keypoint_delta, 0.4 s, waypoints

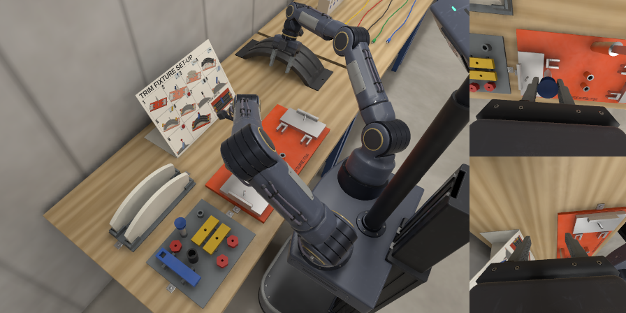R 187 885 1138, -24 91 -35, 81 -1 -58, 70. L 28 883 669, 0 100 -1, 58 1 81, 37. Base. Camera 1046, -1 80 60, 100 1 0

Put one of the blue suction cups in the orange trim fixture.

R500500500 L598509595495499493507500509 B500500500
